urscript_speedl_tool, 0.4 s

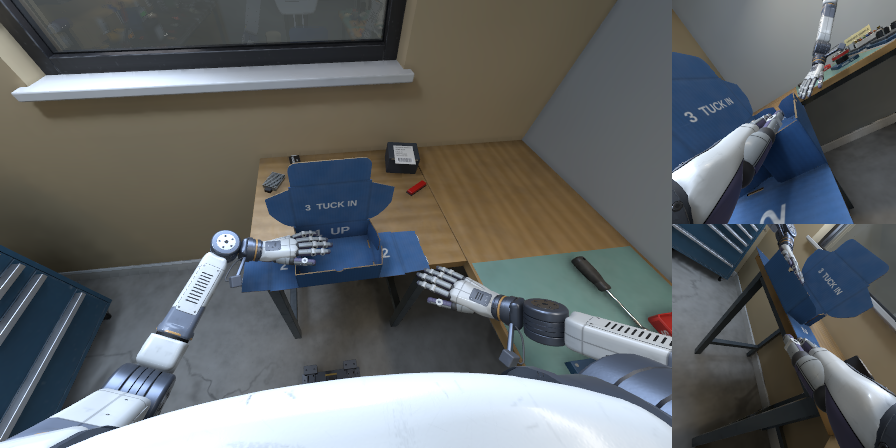R 316 666 240, -6 96 26, -80 -20 57, 30, tips 56 104 74, 26 143 97, 4 153 102, -18 145 98, -40 123 86. L -96 635 335, 48 88 -1, -85 46 -24, 29, tips 54 -104 74, 27 -144 96, 5 -154 102, -18 -144 98, -41 -126 79. Base. Head -7 52. Camera 1502, 0 79 62, 100 0 0

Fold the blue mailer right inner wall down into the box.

speedl(in_tool([-0.016, 0.001, 0.078, 0.02, -0.28, 0.03]), a=5) # right
rq_move(176) # right
set_thumb([0.000, 0.000, 0.000]) # right
set_index([0.000, 0.000, 0.000]) # right
set_middle([0.000, 0.000, 0.000]) # right
set_ring([0.000, 0.000, 0.000]) # right
set_little([0.000, 0.000, 0.000]) # right
speedl(in_tool([0.000, 0.000, 0.000, 0.00, 0.00, 0.00]), a=5) # left
rq_move(172) # left
set_thumb([0.000, 0.000, 0.000]) # left
set_index([0.000, 0.000, 0.000]) # left
set_middle([0.000, 0.000, 0.000]) # left
set_ring([0.000, 0.000, 0.000]) # left
set_little([0.000, 0.004, 0.008]) # left
set_base([0.000, 0.000, 0.000])
set_head([0.00, 0.00])
